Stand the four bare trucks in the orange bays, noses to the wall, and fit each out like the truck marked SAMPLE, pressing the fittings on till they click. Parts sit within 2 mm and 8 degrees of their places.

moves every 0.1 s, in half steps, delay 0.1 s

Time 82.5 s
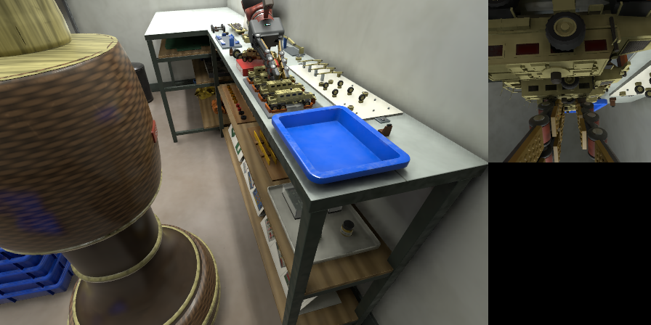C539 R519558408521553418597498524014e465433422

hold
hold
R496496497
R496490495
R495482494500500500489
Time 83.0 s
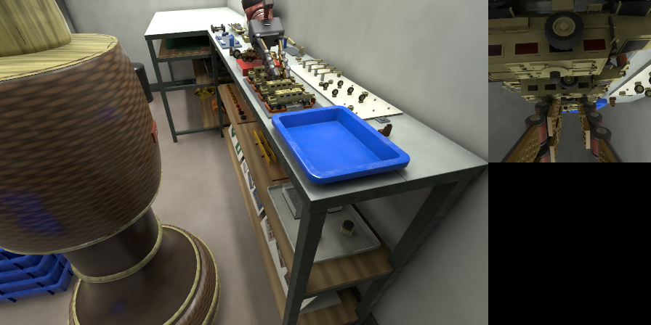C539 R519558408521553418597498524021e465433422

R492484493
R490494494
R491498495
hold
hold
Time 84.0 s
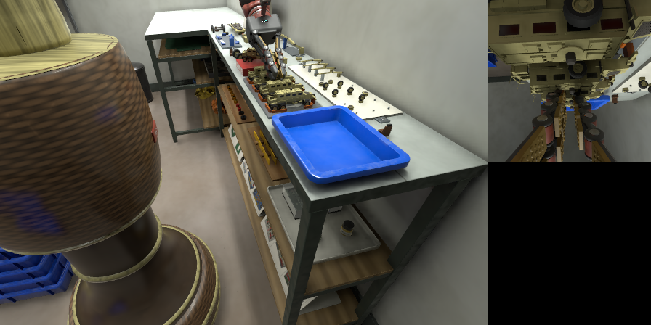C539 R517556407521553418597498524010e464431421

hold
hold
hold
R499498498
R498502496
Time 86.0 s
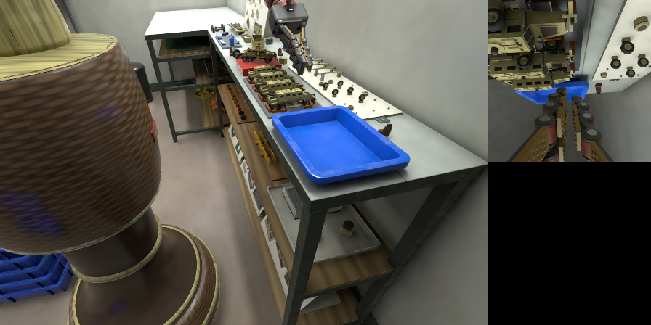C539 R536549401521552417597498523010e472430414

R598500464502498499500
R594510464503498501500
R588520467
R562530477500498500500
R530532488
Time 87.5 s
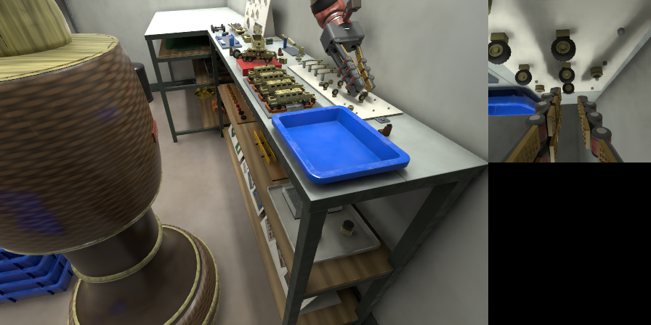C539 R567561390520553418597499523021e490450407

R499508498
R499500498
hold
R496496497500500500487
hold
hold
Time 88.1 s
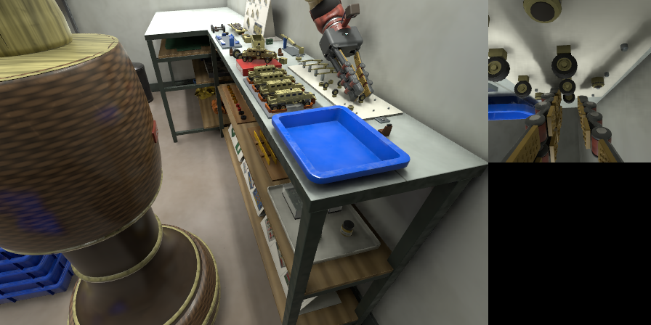C539 R567563390520553418597499523021e490451407

R499496498
hold
hold
hold
hold
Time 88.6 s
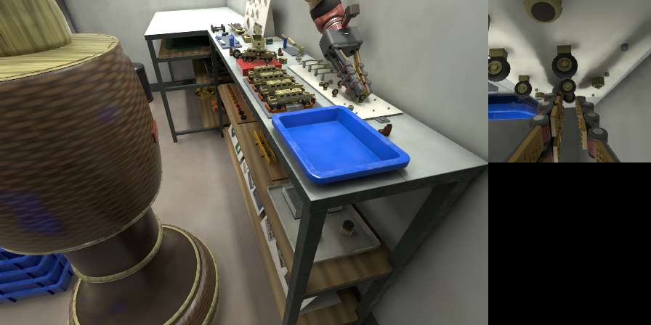C539 R567563390520553418597499523015e490451407

hold
hold
R499486498
R495472498
R484454499
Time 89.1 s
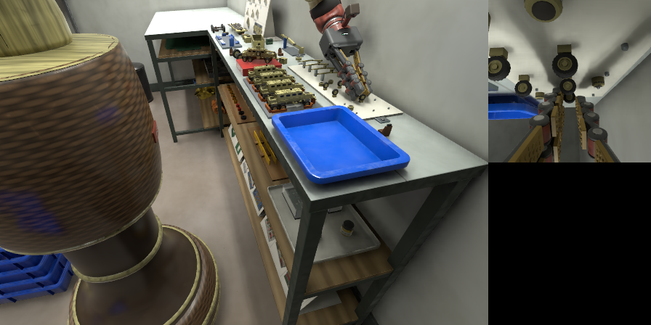C539 R567562390520553418597499523014e490450407

R466444498
R446448499
R429464500
R421478502
R419488501501502502500
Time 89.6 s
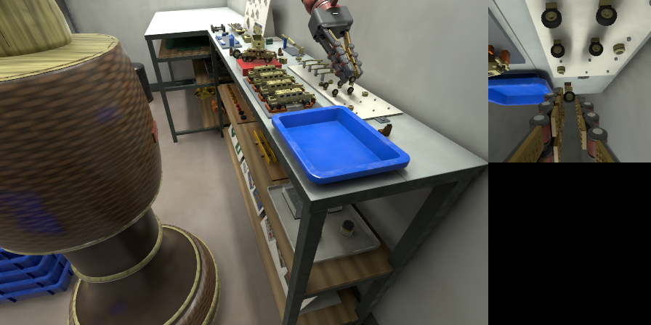C539 R556551391521554418597499524014e482435407

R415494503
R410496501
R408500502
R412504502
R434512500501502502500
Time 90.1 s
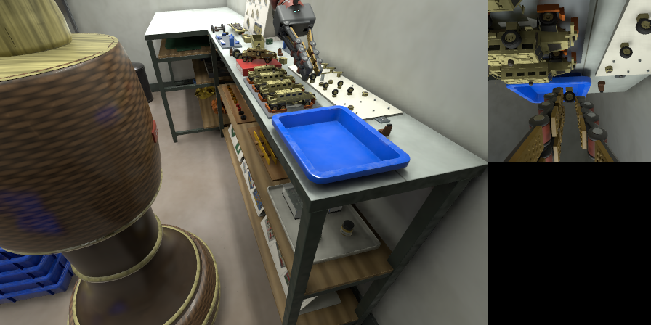C539 R530550392521554418597499524014e470425410

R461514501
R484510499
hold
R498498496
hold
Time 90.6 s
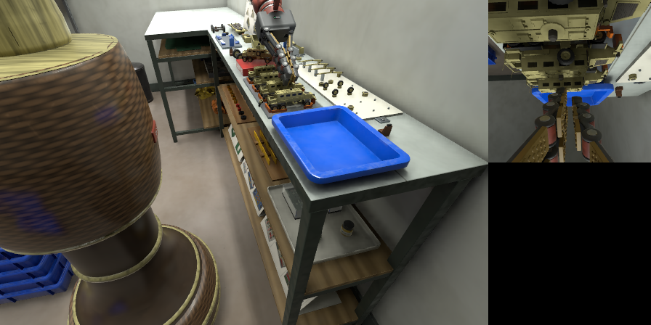C539 R523552392519554418597500523006e468425412

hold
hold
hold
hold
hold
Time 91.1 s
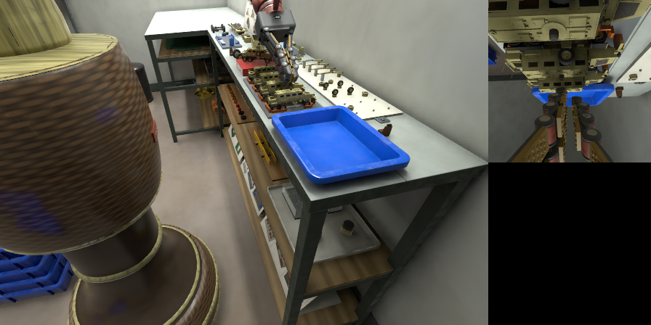C539 R523552392519555418597500523006e468425412

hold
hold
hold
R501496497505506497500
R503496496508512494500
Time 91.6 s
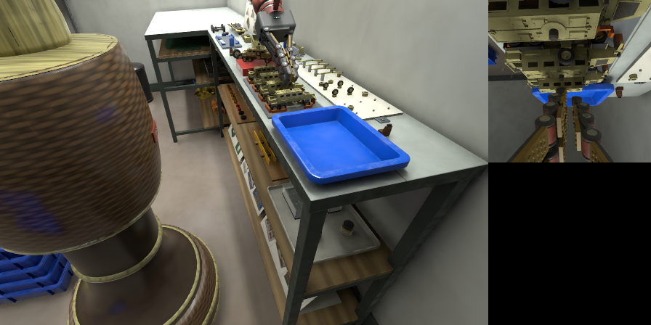C539 R523553392519555419597500523006e468425411

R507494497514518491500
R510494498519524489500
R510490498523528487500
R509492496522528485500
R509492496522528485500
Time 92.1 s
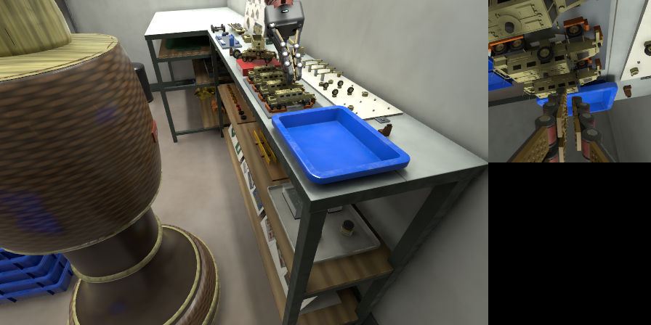C539 R526551392509566425599488501006e471420405

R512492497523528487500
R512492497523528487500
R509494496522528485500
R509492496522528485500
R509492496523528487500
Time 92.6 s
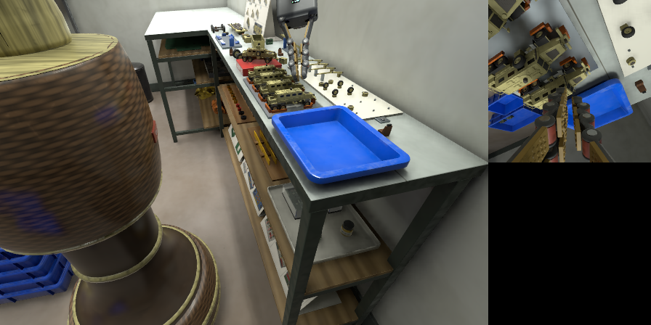C539 R529550391500580439593478471006e471414396

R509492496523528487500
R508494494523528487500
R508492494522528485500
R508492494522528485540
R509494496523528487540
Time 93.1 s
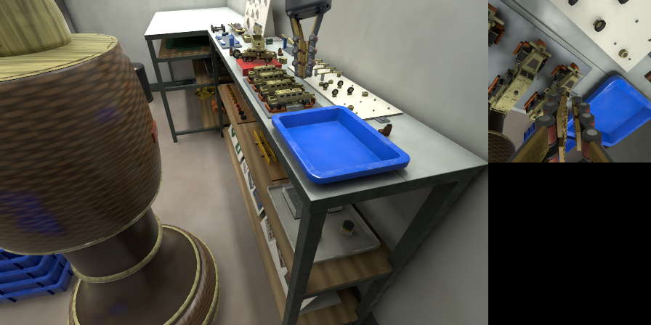C539 R532549390498591458579476443006e470407386

R508494494523528487540
R508494494523528487540
R506494495522528485540
R507494497522528485540
R506494495523528487540
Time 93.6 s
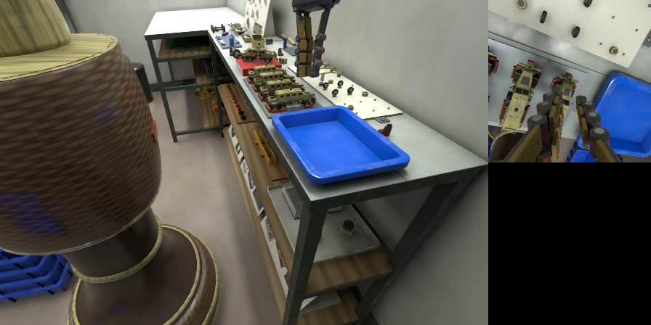C539 R534548389501598478557481420026e467402377

R508494494523528487540
R508494494522528485540
R506494495522528485500
R505494496521526488500
R503496496517520490500
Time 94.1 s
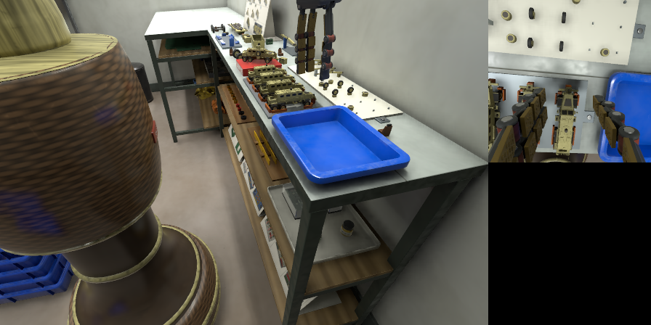C539 R537548388511599498532494405071e464398370

R501496497512514492500
R501496497
hold
hold
hold
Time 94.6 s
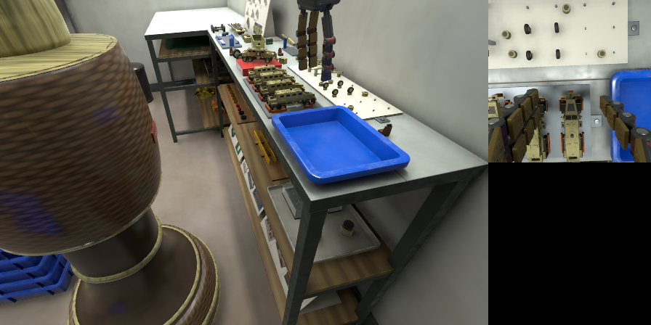C539 R537547388515599503524500403079e463398368

R483494492
R465490486
R443484478
R433482474
R441484477
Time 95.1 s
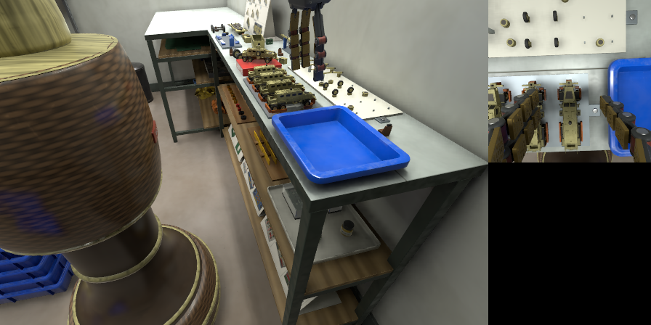C539 R529546385515599503524500403079e455393366

R457488485501502502500
R479494492
hold
hold
hold
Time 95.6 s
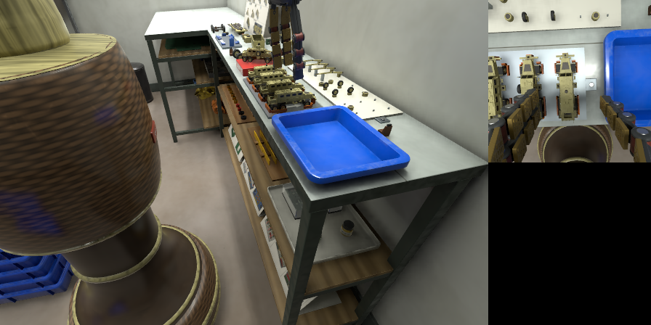C539 R521544382515599504523500403079e451391365

R483496492501500497500
R464496490
R443496487502500495500
R426494484503500492500
R414494481502500490500
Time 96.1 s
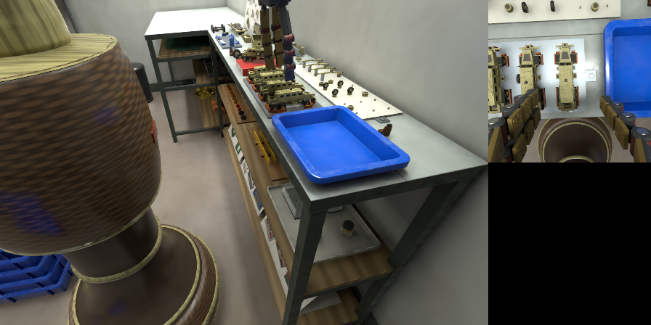C539 R515544381517598504523500403079e446389363

R413494479502500490500
R414498481502500490500
R422498484501500493500
R439498487502500495500
R460496490
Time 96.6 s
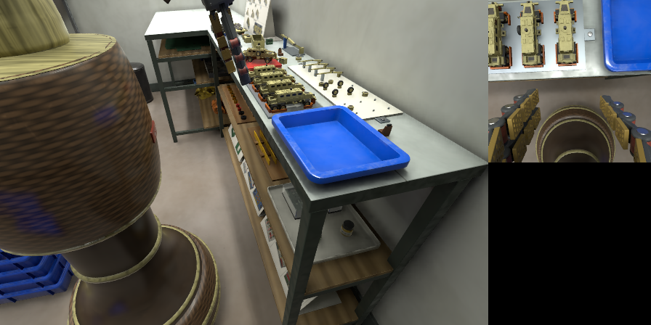C539 R490543376527596507523500403079e425383358

R480498494
hold
hold
hold
R496490495498500505500
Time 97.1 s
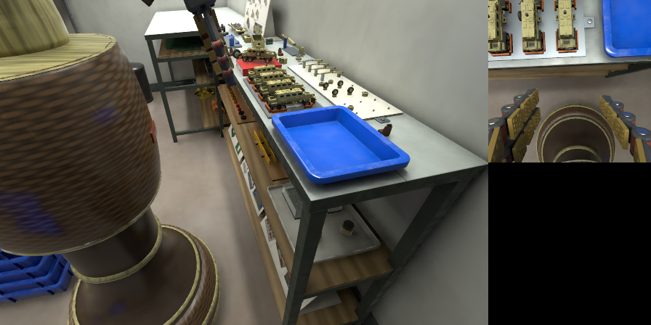C539 R486543375527596507523500403079e424383358

R491486495497500512500
R489488496495500522500
R488494497493500532500
R487498495493500537500
R485498496493500537500
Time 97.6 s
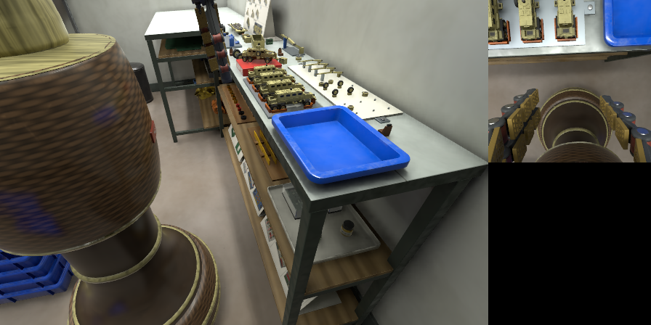C539 R484542375512599503523500403079e428381359

R482498495490500536500
R484498494490500536500
R484502494492500535500
R486506493494500534500
R487514495495500527500
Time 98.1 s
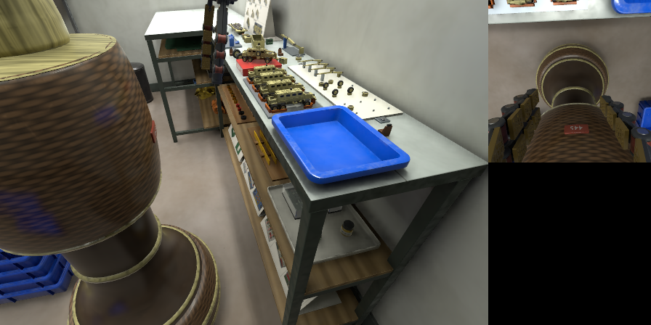C539 R480542374478597495523500403079e443385363

R492520497496500515500
R494514496497500508500
R496502497
hold
R499496498501500497500
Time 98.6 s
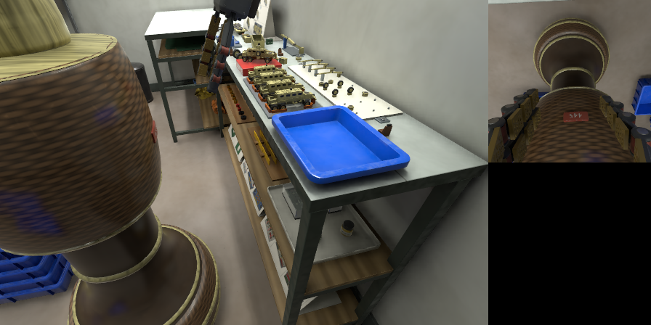C539 R479546373464593491523500403079e453391366

hold
hold
R486506509499502498491
R473516522497506495500
R454528539495508489500
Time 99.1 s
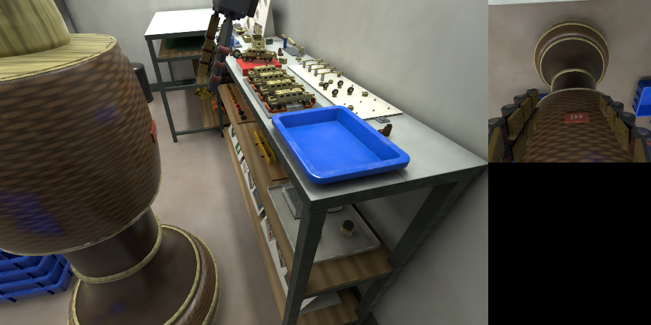C539 R477547375466593491522499402079e452391367

R441538552493512486500
R435542559493514486500
R433544560493516486500
R435546559495516485500
R438552556495516485500
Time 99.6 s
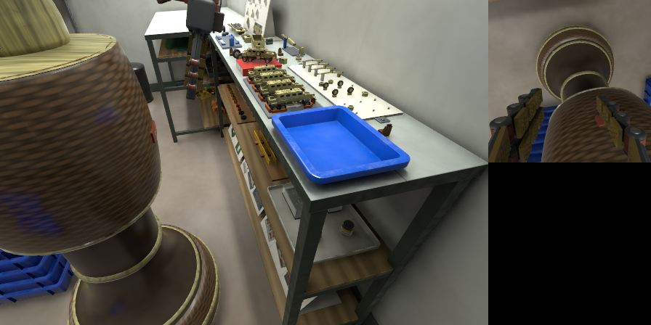C539 R461559390477596487509489401070e446395382

R445564548493520486500
R455578537494524487500
R471590523496526491500e533574575
R484596508497526495500
R490600498498528496500
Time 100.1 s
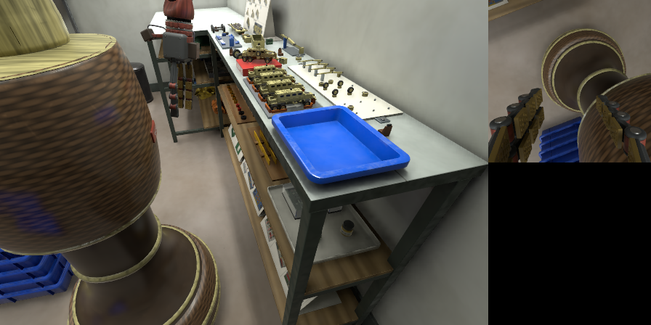C539 R449580401485597484488482402070e451412403

R494600496497528495500
R493600494497528495500
R494600496497528495500
R496600495497528495500
R496600495497526495500
